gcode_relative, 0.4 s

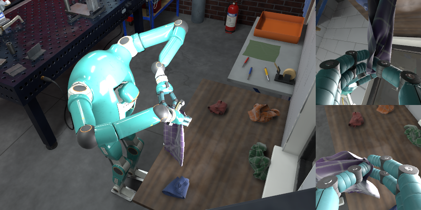R 510 -81 1099, 25 66 -71, 94 -34 1, 0, tips 0 -5 142, 12 7 145, -12 6 145. L 417 -47 1099, 58 -66 -48, 61 74 -28, 0, tips 0 9 144, 12 -6 146, -12 -8 146. Base. Camera 806 -933 2078, -33 63 -70, 91 42 -4

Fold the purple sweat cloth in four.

T1 G91 G1 X-0.6 Y-7.8 Z46.0 A0.1 B-0.1 C-8.7 S0.0
T2 G91 G1 X4.3 Y5.3 Z46.0 A-0.2 B-3.9 C-2.3 S0.0
